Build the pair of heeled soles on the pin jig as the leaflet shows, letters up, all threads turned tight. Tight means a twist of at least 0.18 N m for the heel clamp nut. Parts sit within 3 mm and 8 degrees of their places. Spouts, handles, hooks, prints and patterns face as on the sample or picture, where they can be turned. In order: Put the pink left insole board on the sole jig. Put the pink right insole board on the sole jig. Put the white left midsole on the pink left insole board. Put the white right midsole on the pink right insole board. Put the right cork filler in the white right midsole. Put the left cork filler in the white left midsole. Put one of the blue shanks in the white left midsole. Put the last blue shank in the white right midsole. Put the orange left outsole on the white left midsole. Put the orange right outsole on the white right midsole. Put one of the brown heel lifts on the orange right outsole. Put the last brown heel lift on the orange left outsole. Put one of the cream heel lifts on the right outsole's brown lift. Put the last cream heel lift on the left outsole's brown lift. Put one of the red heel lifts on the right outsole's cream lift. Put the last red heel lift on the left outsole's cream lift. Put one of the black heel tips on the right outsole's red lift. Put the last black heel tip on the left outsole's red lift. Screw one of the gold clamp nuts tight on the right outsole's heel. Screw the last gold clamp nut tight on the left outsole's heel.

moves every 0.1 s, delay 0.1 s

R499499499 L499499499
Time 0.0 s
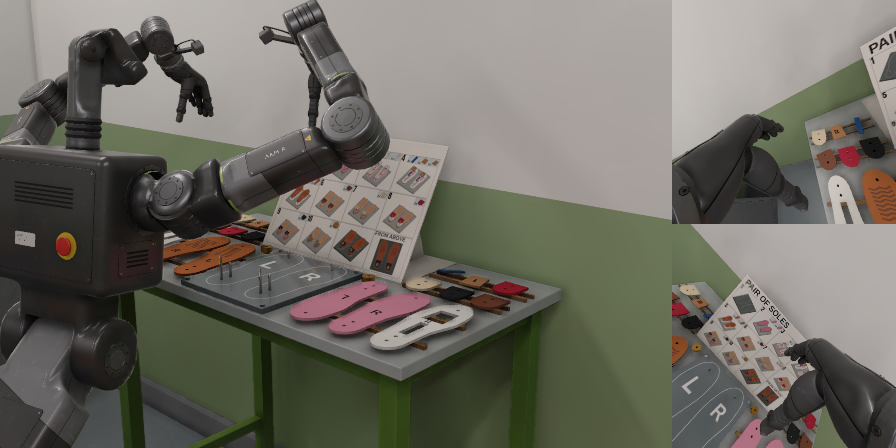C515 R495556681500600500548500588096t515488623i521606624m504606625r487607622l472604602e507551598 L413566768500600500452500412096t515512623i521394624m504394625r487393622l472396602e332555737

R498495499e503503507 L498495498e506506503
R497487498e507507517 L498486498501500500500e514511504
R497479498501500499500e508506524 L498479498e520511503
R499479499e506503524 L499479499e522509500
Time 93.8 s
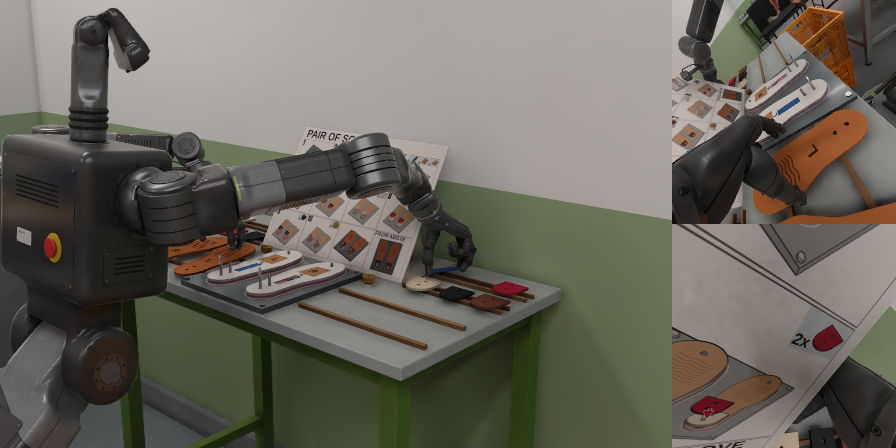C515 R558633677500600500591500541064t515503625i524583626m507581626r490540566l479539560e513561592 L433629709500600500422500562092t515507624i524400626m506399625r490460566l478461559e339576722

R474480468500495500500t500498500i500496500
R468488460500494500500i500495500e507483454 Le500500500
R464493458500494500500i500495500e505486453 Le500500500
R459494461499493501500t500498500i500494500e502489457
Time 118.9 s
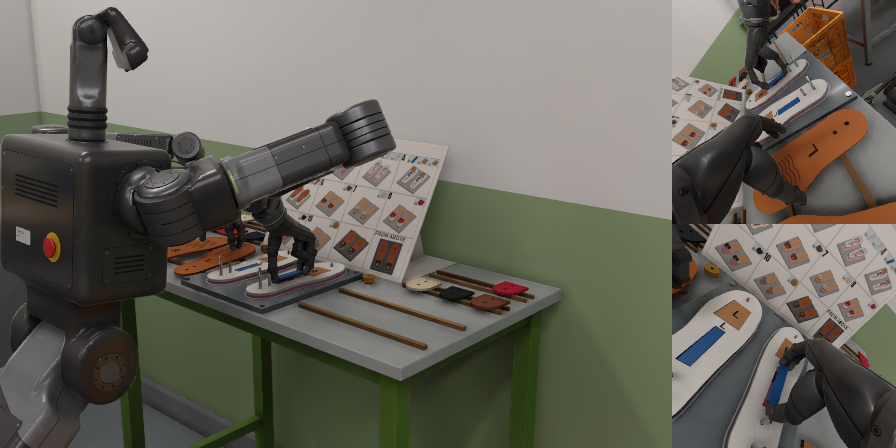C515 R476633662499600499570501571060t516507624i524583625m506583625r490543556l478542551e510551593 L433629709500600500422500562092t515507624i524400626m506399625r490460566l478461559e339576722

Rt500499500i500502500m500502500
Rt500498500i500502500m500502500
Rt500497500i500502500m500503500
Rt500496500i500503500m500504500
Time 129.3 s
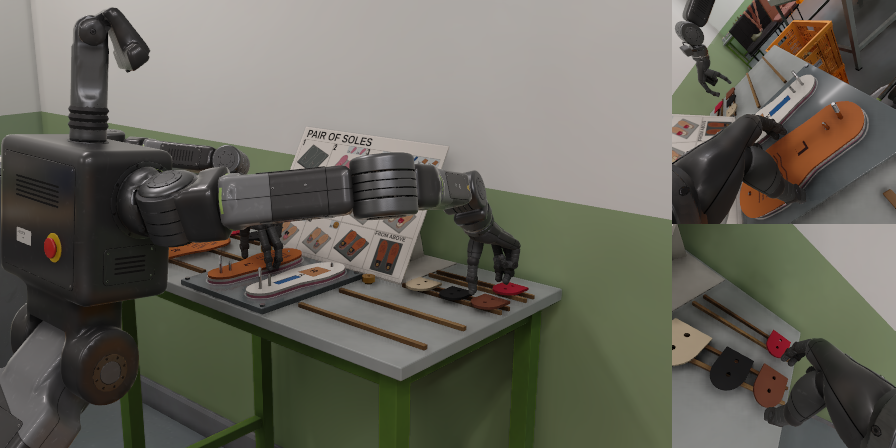C515 R572629633500600500575500567075t515502624i523592625m506592625r490540566l479539559e516563550 L457631688502600502434500575089t515506625i524401626m506401625r490459563l478460556e367578723

L486466510r500500502l501500502
L474471520500499500500r500500502
L464482529500498501500l501500501
L456494536499498501500e456499500
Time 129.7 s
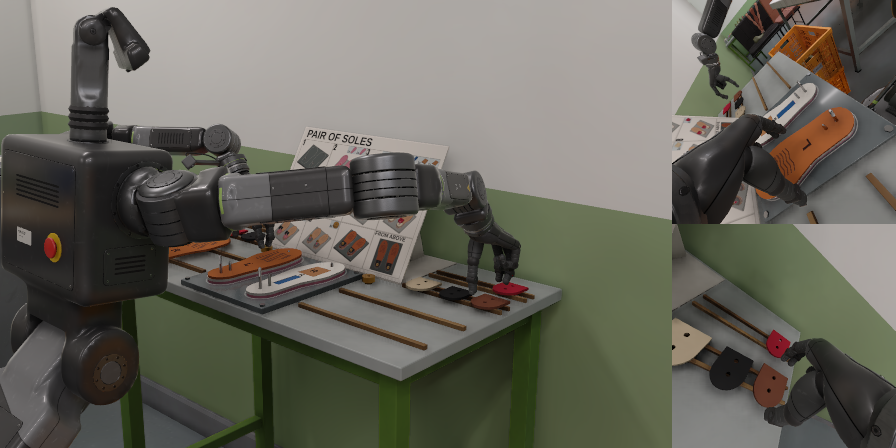C515 R572629633500600500575500567075t515502624i523592625m506592625r490540566l479539559e516563550 L450622693502600502433500574093t515507624i524400626m506399625r490459565l478460558e361575724

L454501538499498501500i500499499l500500501e455500497
R499498500 L454504538499497501500
L454504538r500501500
L454504538500498501500
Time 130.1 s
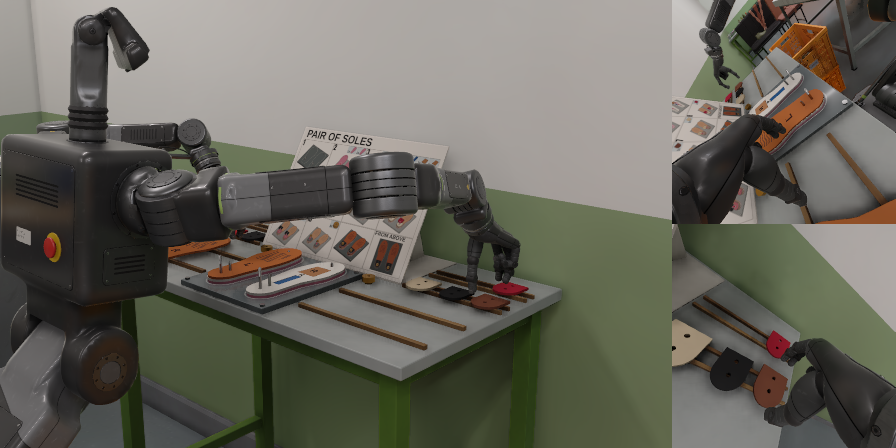C515 R572629633500600500575500567075t515502624i523592625m506592625r490540566l479539559e516563550 L433622708502600501431500572093t515507624i524399625m506399625r490459566l478461559e343575723

L455504538500498501500
L458507536500497501500
L463511531e475500491
L475513520500499500500
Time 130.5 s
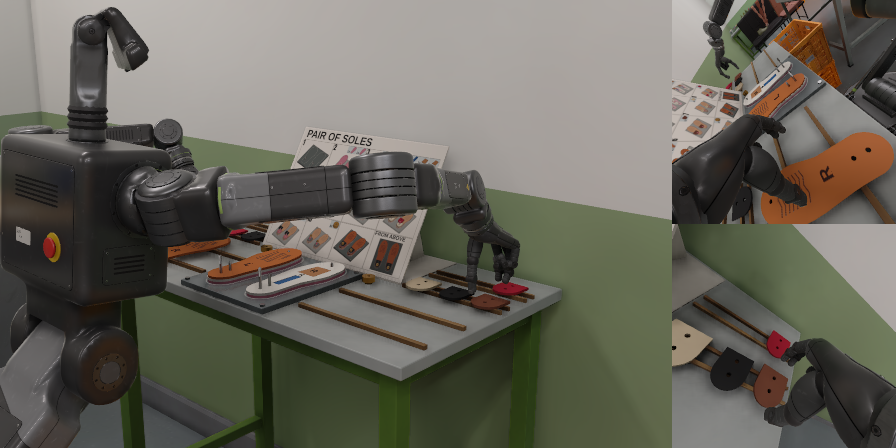C515 R572629633500600500575500567075t515502624i523592625m506592625r490540566l479539559e516563550 L415624723501600501428500570094t515507624i524399625m506399625r490460566l478461559e328577719

L487513510
L496508503
hold
hold
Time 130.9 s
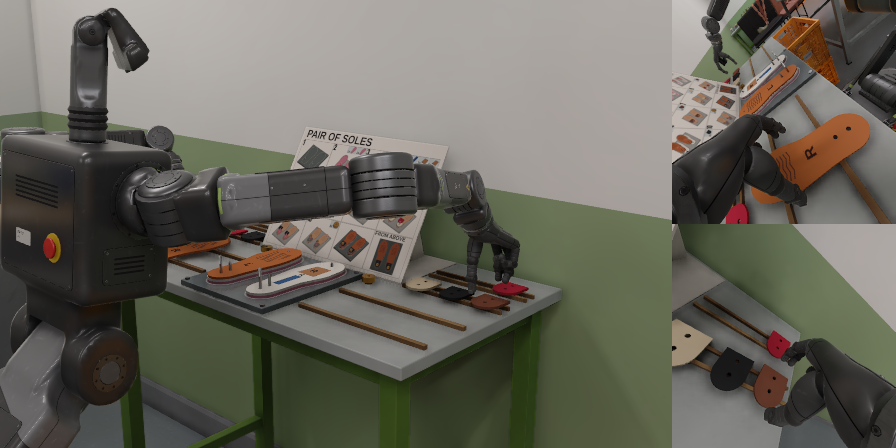C515 R572629633500600500575500567075t515502624i523592625m506592625r490540566l479539559e516563550 L410629728501600501428500570094t515507624i524399625m506399625r490460566l478461559e324577718

hold
hold
hold
L500499499
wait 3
L499507498499499501500t500499500i500502500m500501500
L499514498t500492502i499505501m500504500r500499499l501500499
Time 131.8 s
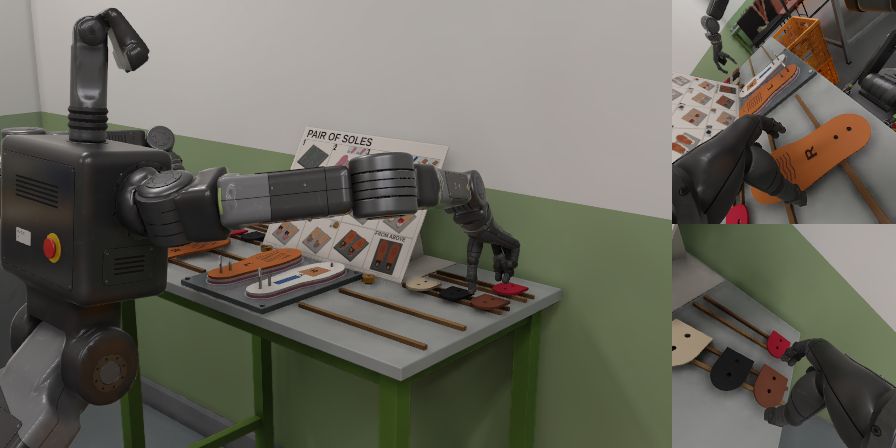C515 R572629633500600500575500567075t515502624i523592625m506592625r490540566l479539559e516563550 L411630727500600500428500569093t515507624i524399625m506399625r490460566l478461559e324577718

L500519498t500498501i500502501m500501500r500499500l501500500
L500517499t500491501i499505501m500504500r500500499l501500499
L499514499t500503499i500499500m501500500r500500501l500500501
L499508500t500501500i500500499m500502500
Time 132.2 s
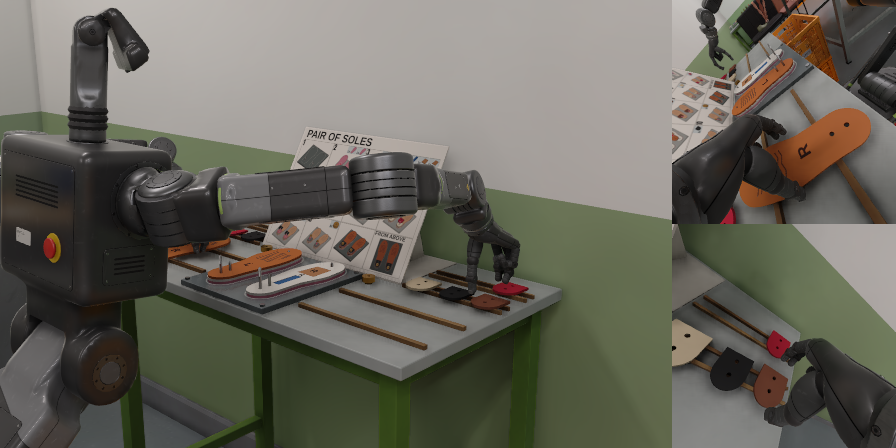C515 R572629633500600500575500567075t515502624i523592625m506592625r490540566l479539559e516563550 L411636727500600500428500569083t515501626i523404626m506402625r490460565l479461559e325579718

Lt500498501i500501500m500503500r500500499l500500499
L500500499t500493501i500504500m500505500r500500497l500500497
L499499499t500492501i500504501m500505500
Lt500493501r500500497l501500498
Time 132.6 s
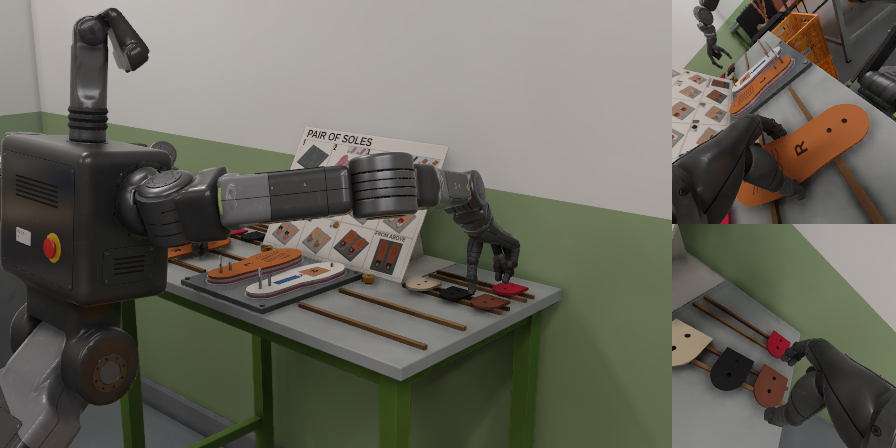C515 R572629633500600500575500567075t515502624i523592625m506592625r490540566l479539559e516563550 L411638727500600500428500569080t515500626i523405626m506404625r490460564l478460557e325580718

Lt500493500i500503500m500506500r500500497l501499498
Lt500492500i500503500m500507500l501499498
Lt500491500i500503500m500508500r500499497l500500498
Lt500489500i500504500m500510499l500500498
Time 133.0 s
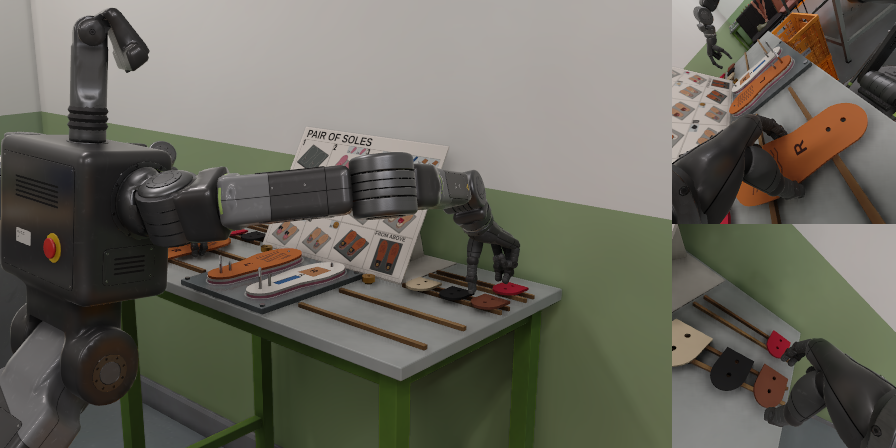C515 R572629633500600500575500567075t515502624i523592625m506592625r490540566l479539559e516563550 L411638727500600500428500569077t516499626i524408626m506405625r490459560l479460554e325580718

Lt500487500i500505500m500511499r500499498
Lt499485500i500506500r500499498l500499498
Lt499483500i500506500m500512499
L500497499t499481500i499507500m500513499r500499498
L500492499t500481500l500499499
L500484499
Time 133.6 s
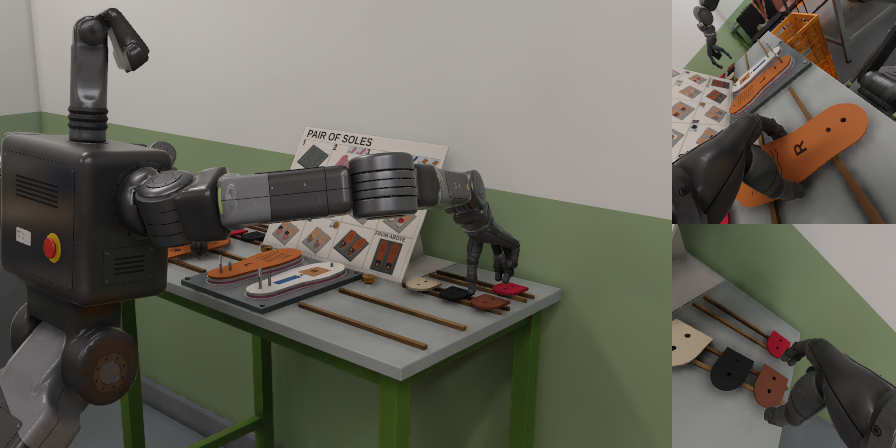C515 R572629633500600500575500567075t515502624i523592625m506592625r490540566l479539559e516563550 L411638727500600500427500569076t515499625i523410626m507406625r490458557l478459552e325580718

L502471497
L506461493r499499499
L517459485e509488504
L527467476e518489507
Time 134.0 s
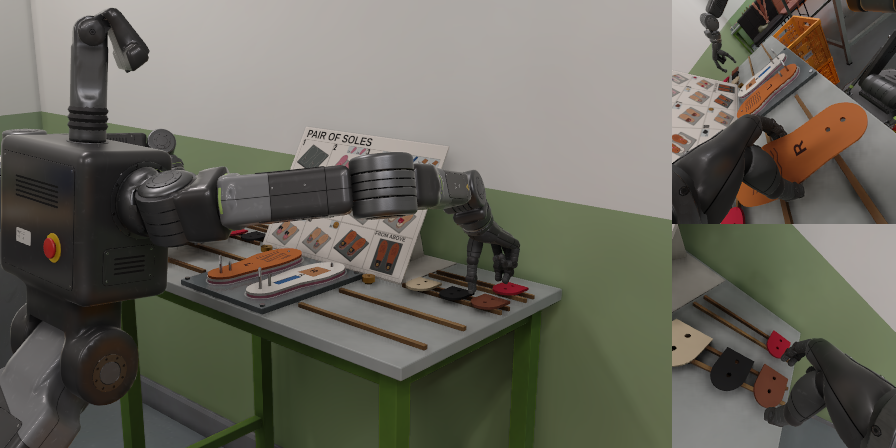C515 R572629633500600500575500567075t515502624i523592625m506592625r490540566l479539559e516563550 L412626725500600500427500569076t515499625i523410626m507406625r490457556l478458551e326576718

L536480468e525492509
L541491463e532496510
L543497461e537498510
L543497462e537498508
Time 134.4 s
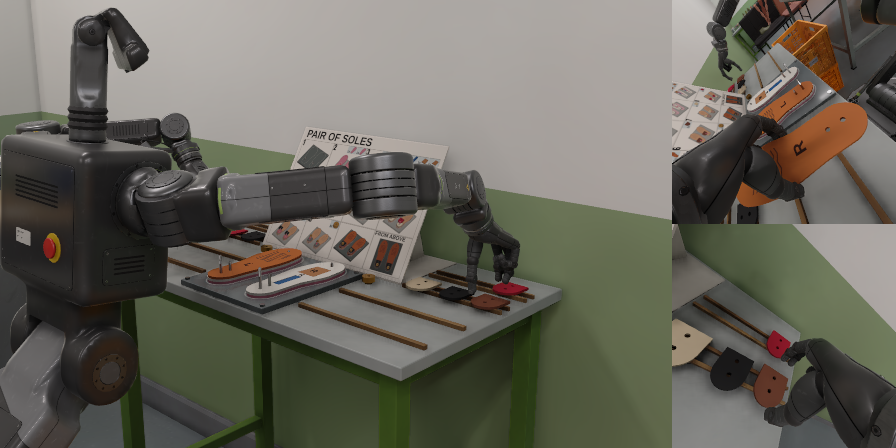C515 R572629633500600500575500567075t515502624i523592625m506592625r490540566l479539559e516563550 L425620715499600500428500569076t515499625i523410626m507406625r489457556l478458551e334574721

L542498461e540498507
L543498461e543497505
L543500461e545497503
L543497462e546495500
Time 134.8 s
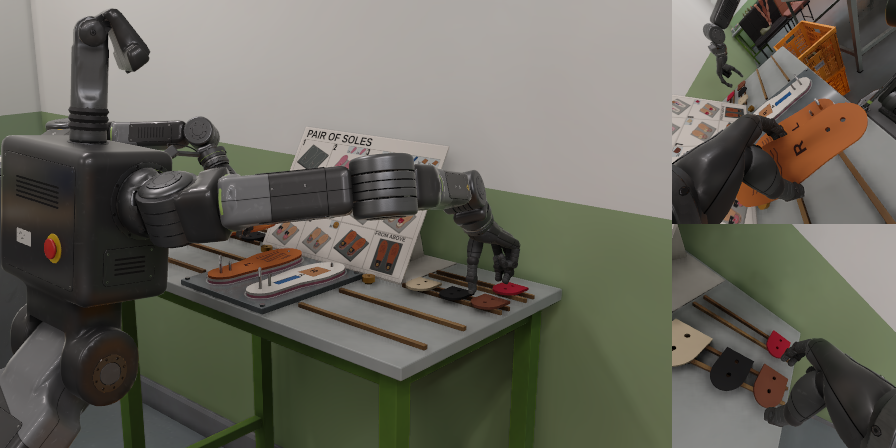C515 R572629633500600500575500567075t515502624i523592625m506592625r490540566l479539559e516563550 L445620697499600500428500569076t515499625i523410626m507406625r489457556l478458551e355573724

L542499462e549496497
L542498463e549496494
L542499462e549496491
L541498463e550496487
